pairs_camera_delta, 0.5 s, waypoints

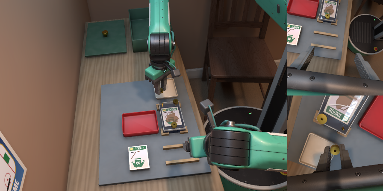R 65 -24 1049, 6 70 71, -73 51 -45, 20. L 163 130 734, -2 14 99, 99 -10 3, 90. Camera 1603, -6 -71 -70

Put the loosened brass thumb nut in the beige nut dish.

R: position x=-4 y=-24 z=+26 rotation rx=+3.5 ry=+43.2 rz=+43.4 grip=-19
